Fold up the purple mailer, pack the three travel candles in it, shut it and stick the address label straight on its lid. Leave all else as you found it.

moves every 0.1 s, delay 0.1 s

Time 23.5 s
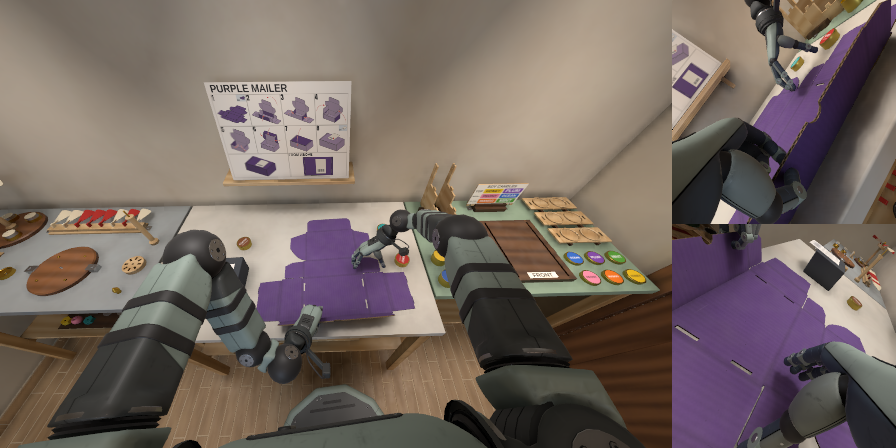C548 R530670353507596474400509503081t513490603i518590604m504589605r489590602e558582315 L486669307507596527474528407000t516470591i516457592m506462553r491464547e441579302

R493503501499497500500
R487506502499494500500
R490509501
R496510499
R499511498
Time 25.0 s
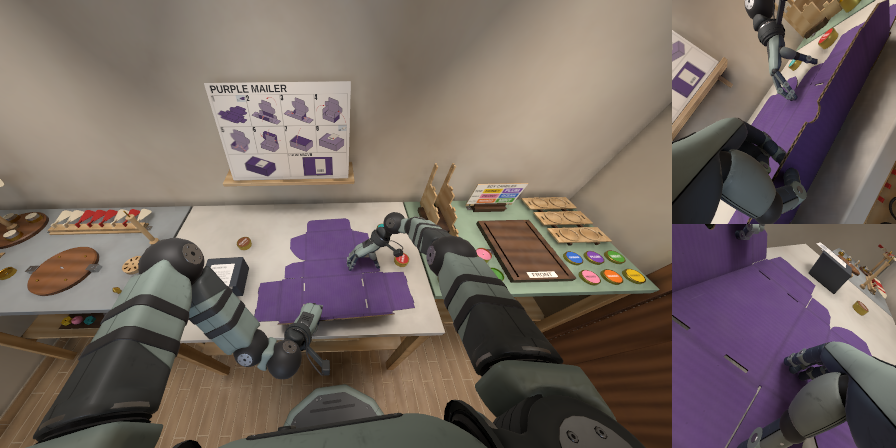C548 R526676355506597475400506497081t513489603i518590604m505589605r490591602e558595313 L486668308508597523474524407000t516470591i516457592m506462553r491464547e425585299

Rr498500500 L497489508495501500500e451544454
Rm494504501 L497490509495501501500e472540462
L497491509496501501500e489536471
Rm494504501 L497492508496501501500e501530481
Rr501499500 L497492507495500501500
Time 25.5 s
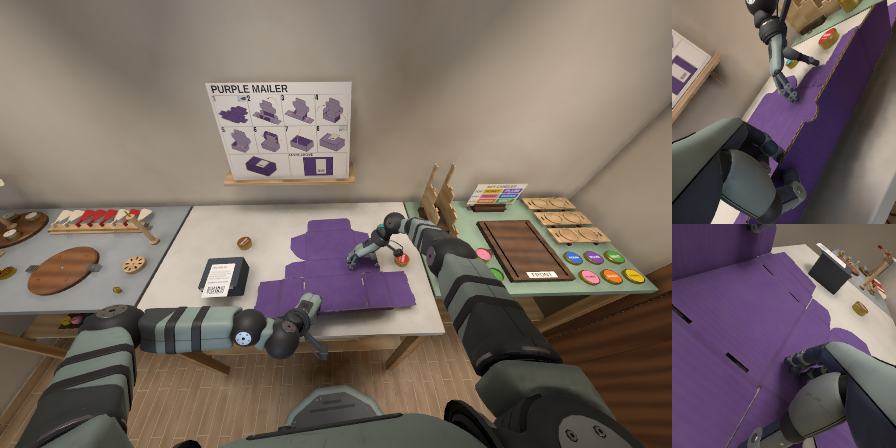C548 R526675356506597476400505497081t513489603i518590604m505588605r488591602e559596313 L486663311508599513472515405000t516470591i516457592m506462553r491464547e403609277

Rm494504500 L497491508494500501500
L498486511491501500500e518496517
Rm494504500r501500500 L498480516487501500500e518474530
L498476521484500501500e514459535
L498474524484500501500e509453530
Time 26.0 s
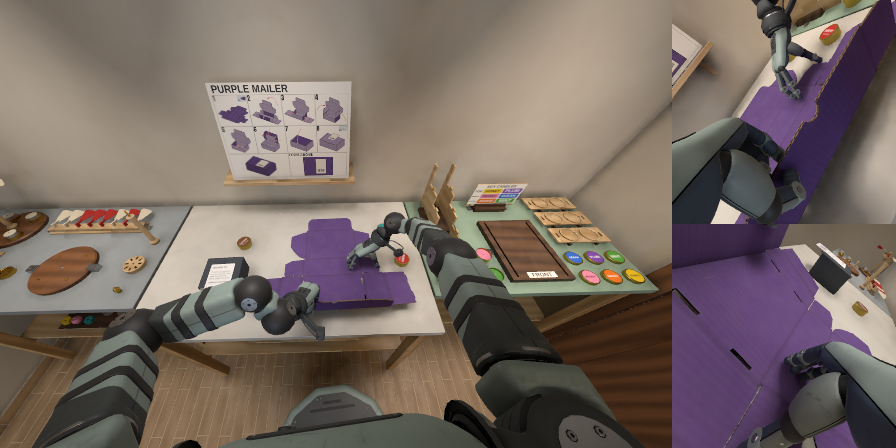C548 R526675356506597476400505497081t513489603i518590604m504590605r489590602e559596313 L484656316508600496473498404000t516470591i516457592m506462553r491464547e410604286

Rm494503501 L499476526485501500500e506454523
L499478528485501499500e506458518
L499480530486501498500e509461515
Rm494503501 L499482532486501498500e513462514
L499486532486501499500e518466513
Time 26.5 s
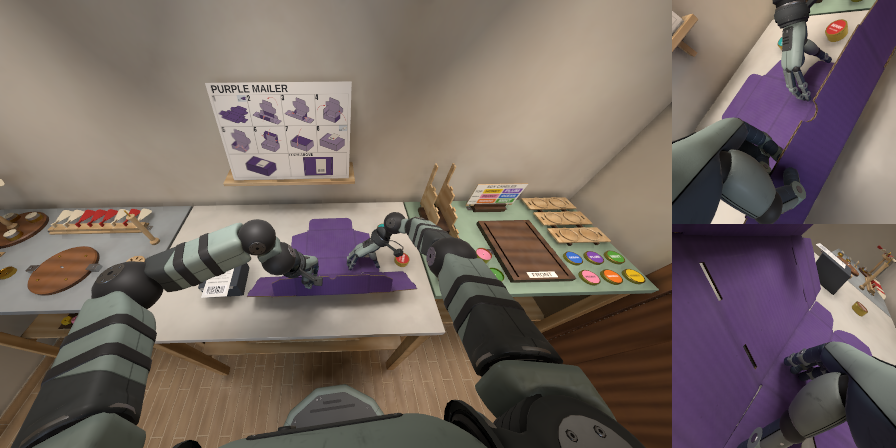C548 R526675356506597476400505497081t513489603i518590604m503590605r490590602e559596313 L483646327509595472473475407000t515469590i516456592m506462553r491464547e413587293

L499489534486501499500e527469515
L498493534486501499500e533473515
L498496535486501499500e543476515
R501509496 L498500531488500499500e548483512
L499502525491500499500e549491508
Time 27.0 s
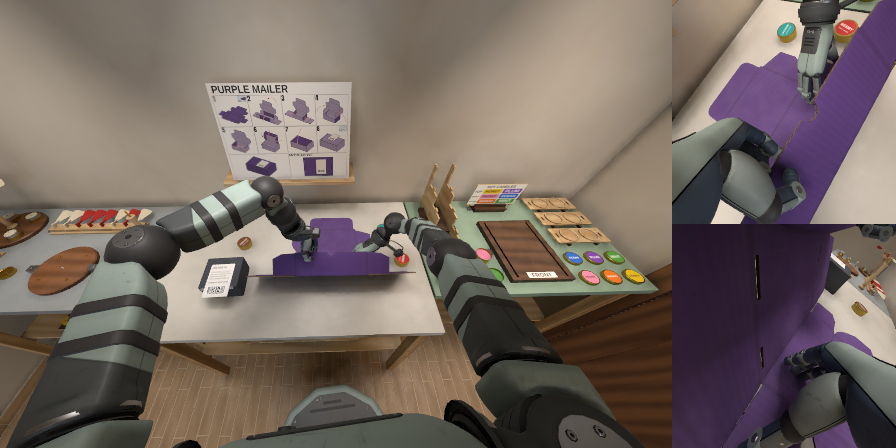C548 R526676356506597476400505497081t513489603i518590604m502591605r490590602e559596313 L482641343511584447471452417000t515470590i516456592m506462553r491464547e428572301

Rm496501501 L498505520492500499500e551499506
L497507518493501500500e561508502
L499506509497500500500e535510500
Rm497500501 L500500498503501500500t498487494i503516487e490503501
Rm497499501 L499499489506501500500e460501500
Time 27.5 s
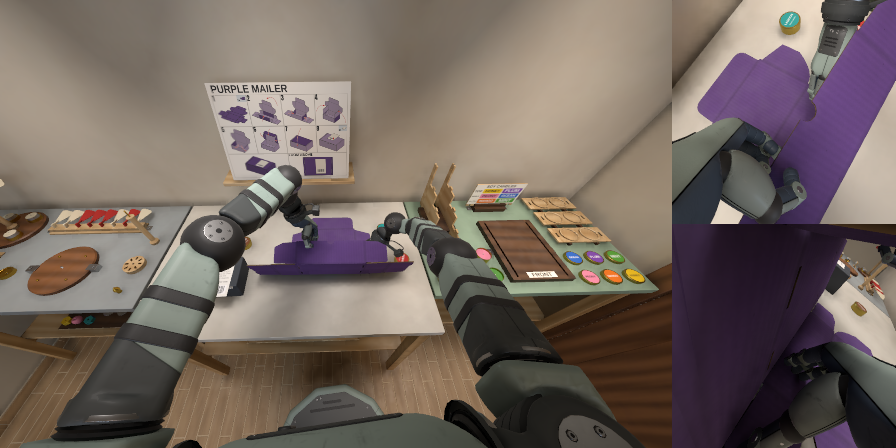C548 R526676356505597476400505497081t513489603i518590604m502592605r490590602e558596313 L481641352513576436472441424000t515470590i516456593m506462553r491464547e452571303

Rm497498501 L499497487508502501500e456503498
L500499487508501501500
L501499486508500501500
R501508496m497499502 L502502480510500500500
Rm497498502 L502504472513501500500
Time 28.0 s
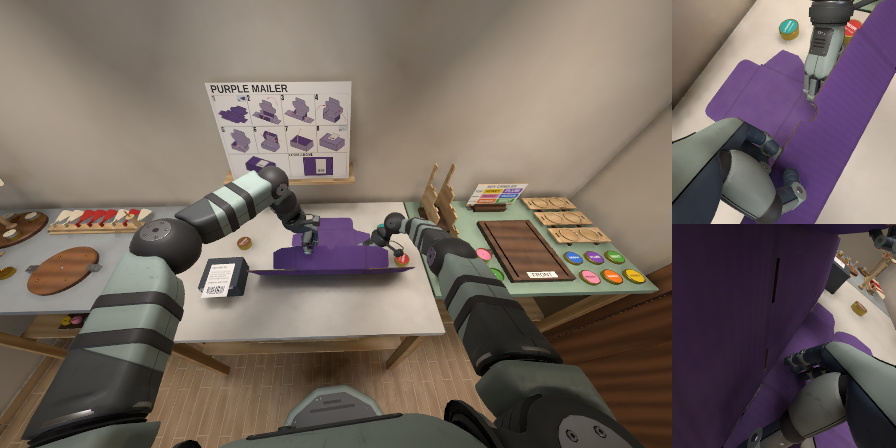C548 R526676356505597476400505497081t513489603i518590604m503591605r490590602e559596313 L481640346511583445472450418000t515470590i516457593m506462553r491464547e432572301

L503507466515501501500
Rm497498502 L504510463516500501500
L505514462517500501500e474515488
L505518462518500501500e480517490
Rm498499501 L505517469515501500500e488516492
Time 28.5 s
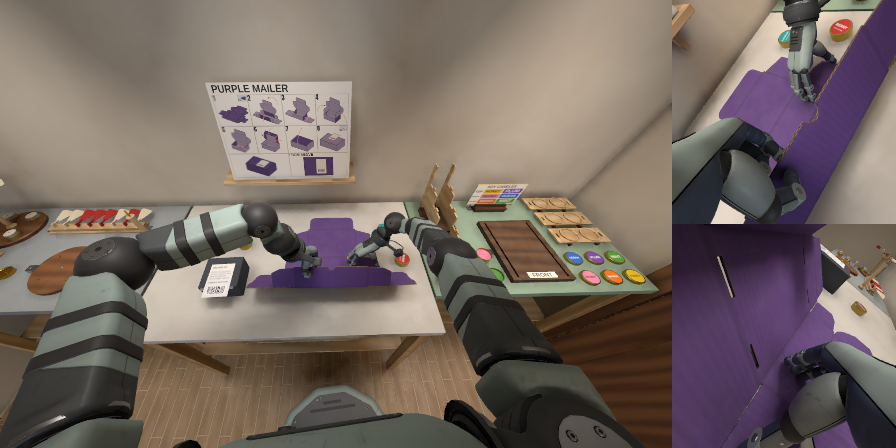C548 R526675356506597476400505497081t513489603i518590604m503590605r490590602e559595313 L483645330508595468473472408000t515470591i516457592m506462553r491464547e414576295

L504509483508501500500e496510496
Le500505499
hold
hold
hold
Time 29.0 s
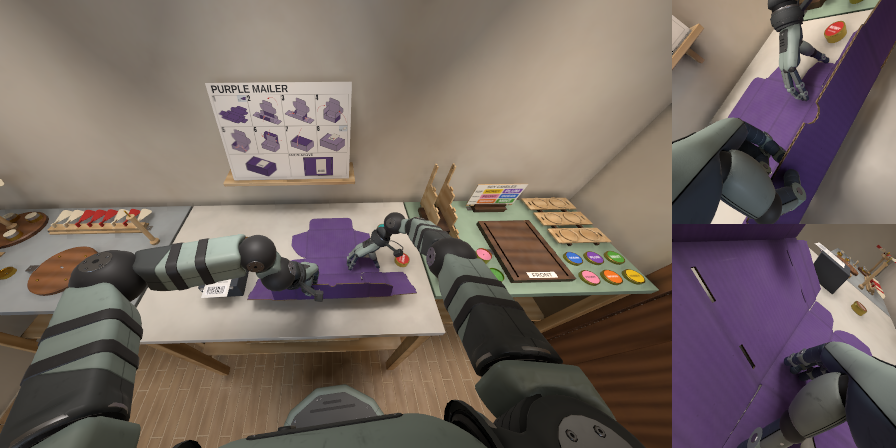C548 R526676356506597476400505498081t513489603i518590604m504590605r490590602e559596313 L483649322508598482473485405000t515471591i516458592m506462553r491464547e411581293

L501500500500500500500
hold
hold
Rm497499502
Rm496499502 L500500500500500500500
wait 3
Lt499489494i502511491
Lt500496498i501504497
Lt500501500i500499500
Rm496498501
Lt500501500
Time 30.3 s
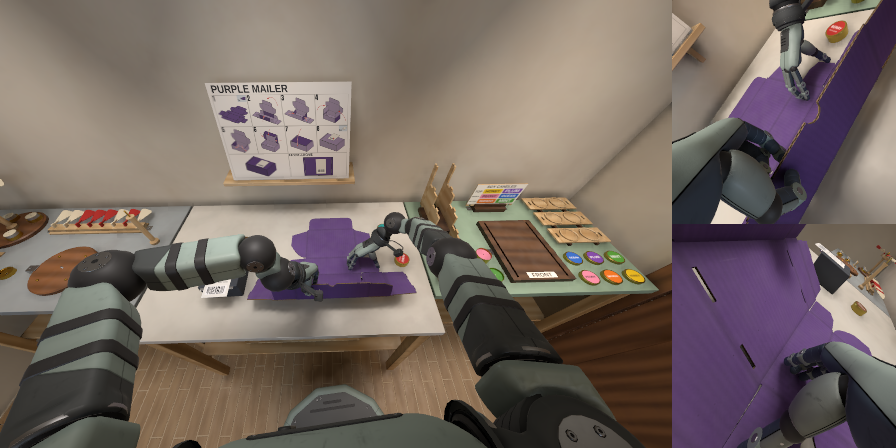C548 R526675356506597476400505497081t513489603i518590604m503590605r490590602e559596313 L483649322508598482474485405000t515471591i517457592m506462553r491464547e411581293

Lt500501500i500499500
Lt500504500i500497501
L500500500t499507499i499492500m500501503r500501502
Lt499509500i498488499m500501506r500501504
Lt499509500i498487499m500502506r500502505
Lt498509500i498488499m500501506r500501505
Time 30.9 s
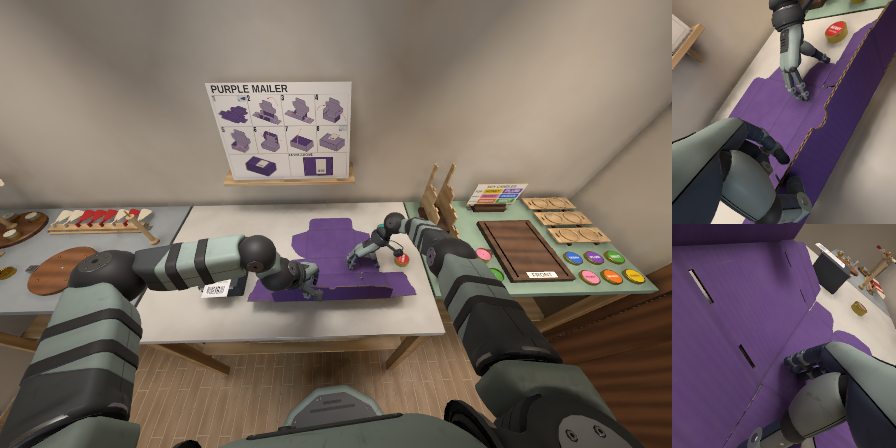C548 R526676356506597476400505497081t513489603i518590604m503590605r490590602e559596313 L483649322508598482473485405012t514480591i515447592m506463557r491465550e411581293

Lt499506500r500500504
Lt499502500r500500503
Lt500499500m500499501
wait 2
R503505496 Lt500499499
R509489500 L501499500500501500500
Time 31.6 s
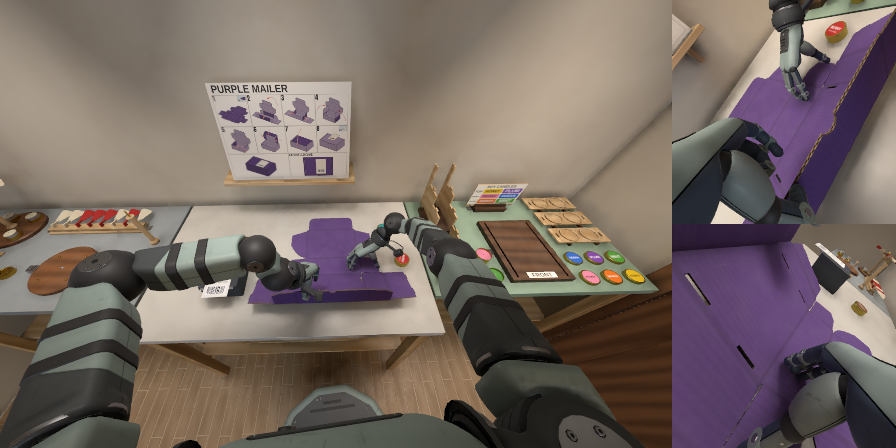C548 R526676356506597476400505497081t513489603i518590604m503590605r490590602e559596313 L483649322508598482473485405023t513485591i514437591m506463562r491466555e411581293

R518472505 L502498501m500500501
R529461508m500498500 L502496500
R538464505m502500499 L501496499
R541472506502504500500m502501499 L500496499
R538481509504507503500m502501499 L500496500501500500500
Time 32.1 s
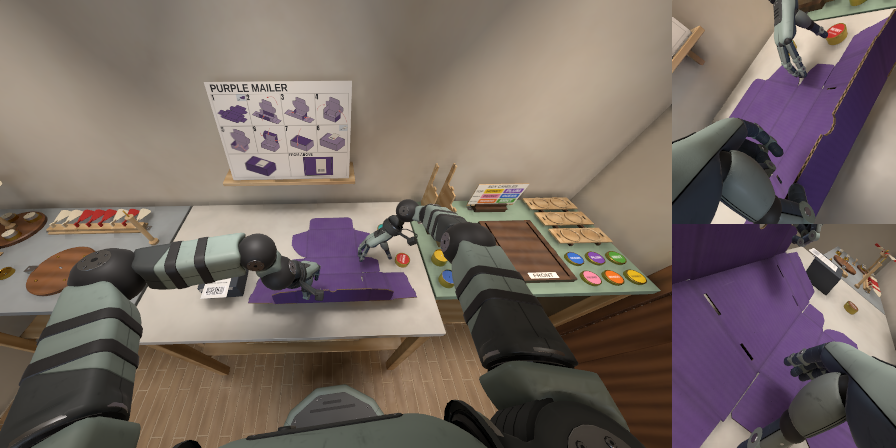C548 R539662358508596475400508498081t513489603i518590604m501588606r489590602e568584313 L484648322508598482473485405022t513485590i514437591m506463563r491466555e411579292

R528493511506511505500 L499496501
R518502512508514506500 L499496501
R512507512509515506500 L499496501
R510508512509515506500 L499496500501500500500
R511509512509515507500 L499496500
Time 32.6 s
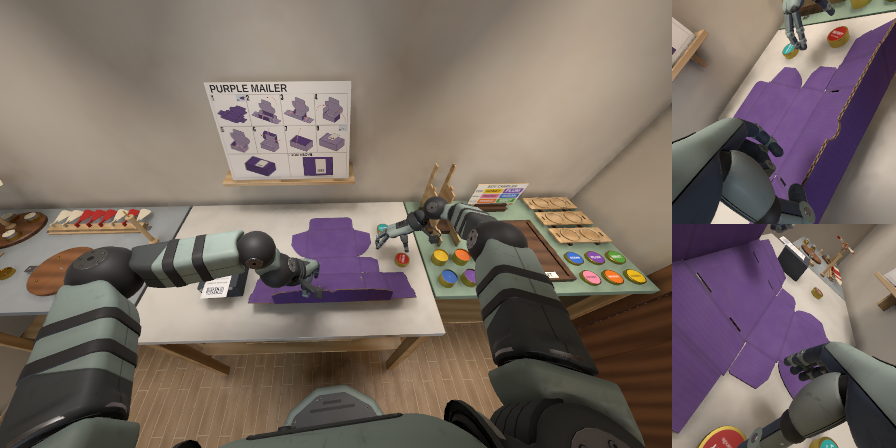C548 R551661366495599487402498521081t513489603i518590604m503589605r490590602e576583311 L483646323508598483473486405022t513485590i514437591m506463563r491466555e411578292

R511508512509516507500 L499496500
R511509512509516507500 L500496501
R510509512509515506500 L500496501501500500500
R511509512509515506500 L499496500
R510507512509514506500 L499496500
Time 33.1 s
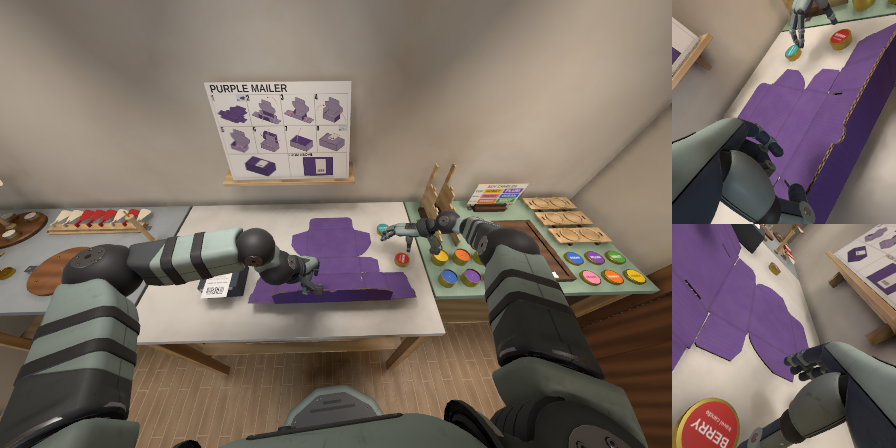C548 R556666373483598503411483543081t513489603i518590604m503589605r490590602e580586309 L483644324508598484473487405022t513485590i514437591m506463563r491466555e411577292

R506505507506509504500
L500498499
hold
hold
R499498498500500500500
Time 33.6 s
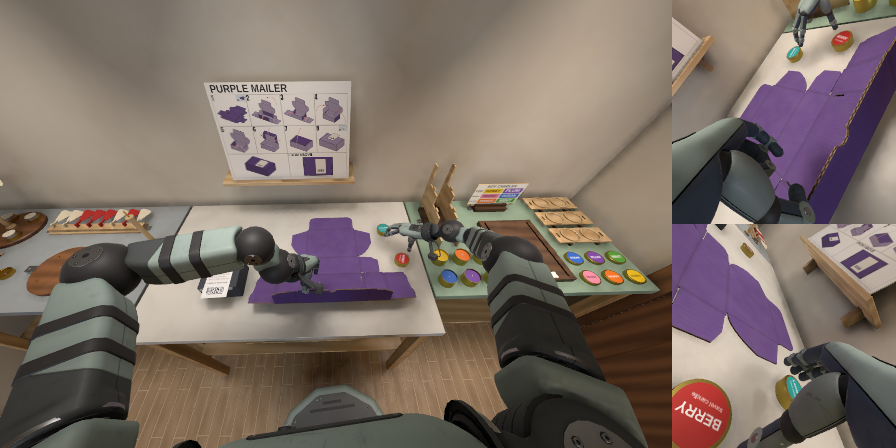C548 R559668377478597514419474552081t513489603i518590604m503589605r490590602e583589308 L483643324508598484473487405022t513485590i514437591m506463563r491466555e411576292

hold
hold
L499499498
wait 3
Lt500500501i500499502
Lt501504507i500494508m499500509r500501504
Lt502513513i501484513m498489528r500499521
